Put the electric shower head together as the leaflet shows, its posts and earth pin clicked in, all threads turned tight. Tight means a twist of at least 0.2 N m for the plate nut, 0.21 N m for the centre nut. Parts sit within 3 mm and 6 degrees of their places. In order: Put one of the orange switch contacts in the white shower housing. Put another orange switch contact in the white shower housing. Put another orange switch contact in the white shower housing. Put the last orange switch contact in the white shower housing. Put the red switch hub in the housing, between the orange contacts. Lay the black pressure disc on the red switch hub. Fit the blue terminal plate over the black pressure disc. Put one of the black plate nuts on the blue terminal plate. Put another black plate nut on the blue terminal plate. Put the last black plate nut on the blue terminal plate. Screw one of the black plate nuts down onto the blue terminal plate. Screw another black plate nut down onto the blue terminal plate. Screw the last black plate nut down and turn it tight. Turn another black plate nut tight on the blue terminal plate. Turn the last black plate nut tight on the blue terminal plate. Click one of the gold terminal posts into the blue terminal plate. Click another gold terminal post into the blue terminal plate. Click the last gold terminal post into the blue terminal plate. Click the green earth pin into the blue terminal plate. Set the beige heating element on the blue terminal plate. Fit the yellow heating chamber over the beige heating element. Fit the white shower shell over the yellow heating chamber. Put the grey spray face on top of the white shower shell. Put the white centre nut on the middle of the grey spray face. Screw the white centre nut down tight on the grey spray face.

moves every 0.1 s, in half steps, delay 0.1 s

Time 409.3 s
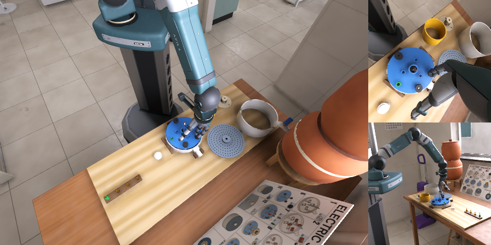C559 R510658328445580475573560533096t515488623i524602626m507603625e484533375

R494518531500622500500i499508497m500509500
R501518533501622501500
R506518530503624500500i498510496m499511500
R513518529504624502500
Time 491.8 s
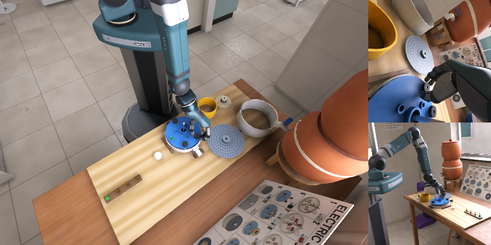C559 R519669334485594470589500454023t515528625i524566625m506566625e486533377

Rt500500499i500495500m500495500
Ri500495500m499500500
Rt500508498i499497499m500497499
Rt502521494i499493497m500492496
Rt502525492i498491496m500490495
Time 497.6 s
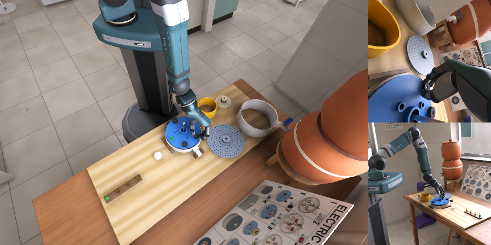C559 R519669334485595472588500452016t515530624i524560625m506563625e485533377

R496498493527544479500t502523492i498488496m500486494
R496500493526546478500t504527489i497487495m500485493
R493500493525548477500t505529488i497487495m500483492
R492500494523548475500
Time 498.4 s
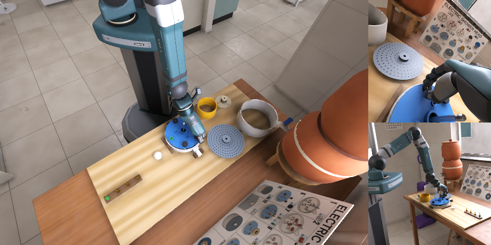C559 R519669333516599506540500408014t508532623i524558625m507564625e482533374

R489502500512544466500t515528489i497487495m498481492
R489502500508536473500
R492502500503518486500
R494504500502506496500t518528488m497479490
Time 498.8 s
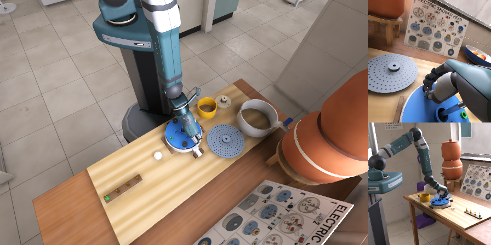C559 R519669333534594506518500402014t507533623i525558625m508565626e482535373

hold
Rt519528488
Ri496485494m501482492
R497504500
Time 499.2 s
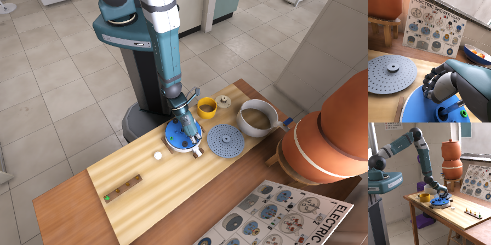C559 R519669333535594506517499402013t509532623i525559625m503562625e482535373

hold
Rt518528487i496484493m502483492
Rt510515496i497492497m501491497
Rt499500500i499500500m499500500
Rt499498500i499502500m498502500
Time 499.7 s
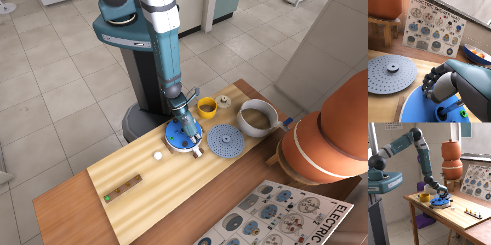C559 R519669333535594505517499401014t510532623i526559625m505563626e482535373

Rt500496500i500504500m499504500
Rt503492500i500510500m500509500
Rt505492500i499510499m501510500
Rt505495501m501511501
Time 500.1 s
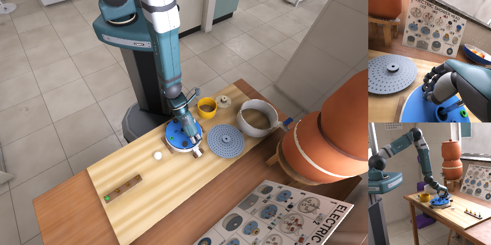C559 R518669333535594506517500401026t510526623i525567626m504567624e482535373

Rt504499501i499502500m502508501
R503500500498488510500m502506502
R507500499492466527500i499499500m502505501
R511500500486446541500m502503501
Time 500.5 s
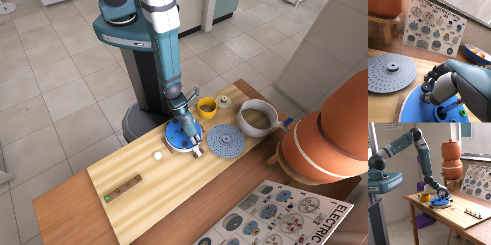C559 R518669333529595507523500403035t515523624i524571625m506575625e482534373

R511498503482438542500i500499500m501500501
R508498503478438538500m499495500
R506498506475438535500m499494499
R507500507471438533500m499495499
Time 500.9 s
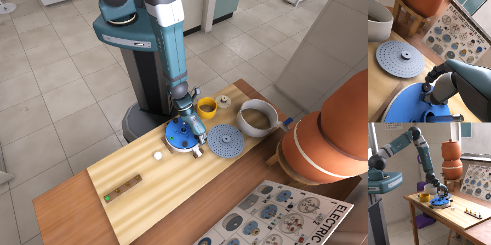C559 R519669333499600498562499422034t515523624i524570625m507574626e483532375

R505500509465438530500
R503502506471452522500
R501500504486476511500
hold
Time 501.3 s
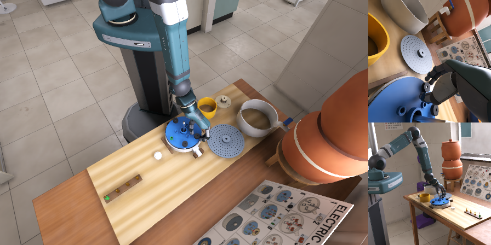C559 R519669333485595474587500450032t515523624i524570625m506570625e485533377

hold
hold
Rt500504500i500496500m500496500
hold
Rt500504500i500495500m500496500
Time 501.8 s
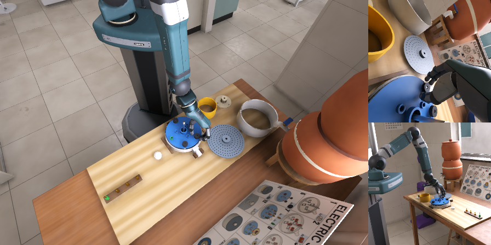C559 R519669334485595474587500451026t515526624i524567625m506567625e485533377

Rt500504500i500495500m500496500
Rt500504500i500495500m500496500
Rt500504500i500495500m500496500
Rt500501500i499500500m500499500
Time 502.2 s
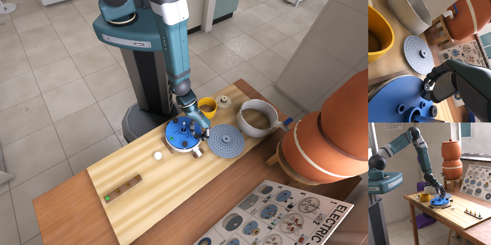C559 R519669334485595474587500451018t515530624i524562625m506564625e485533377

Rt501512497i499495498m500495498
Rt503523492i498490496m499490495
Rt504530487i498486494m499486493
R499500499506510494500i498486495
R499500496517530486500i497486495m500485494
R499498493527544479500
R496498493527550477500
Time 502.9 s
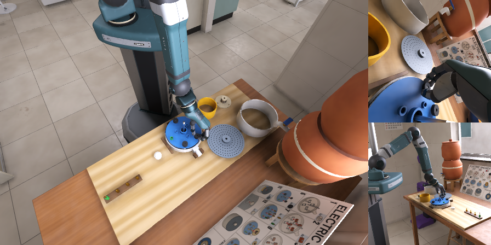C559 R519669334488598484580499440015t515532624i524560624m507564625e484532376

R493500493525550474500
R492500491522550474500
R490500493519552471500
R489500494516552468500i499490497m498483493
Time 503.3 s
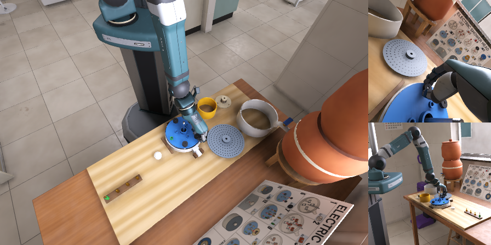C559 R520669334505600503554500416015t511532623i523558624m508565625e483533375

R487502495515550466500t510528489
R486502497512548464500
R489502497508538470500
R493502498505520485500t513527489i497489495m498482492
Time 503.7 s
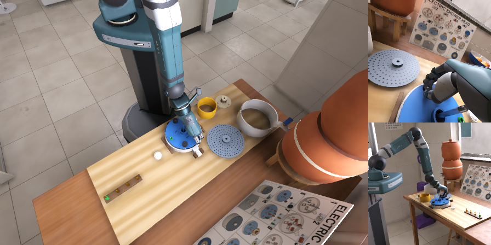C559 R519669333531595506522499402014t508533623i525559625m507565625e482535373

hold
Rt516527489
hold
R496504498
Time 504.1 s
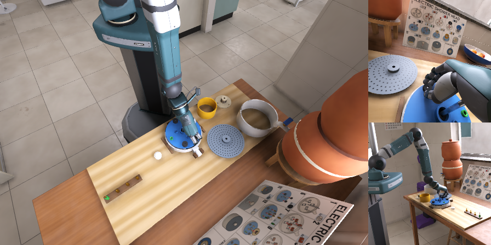C559 R519669333535593505517499401012t509533623i524556623m504564625e482535373

Rt515528488i497492497
Rt508515496i498496499m501491497
Rt499500500i500499500m500499500
Rt499498500i500502500m500502500
Rt500497499i501505500m499504499
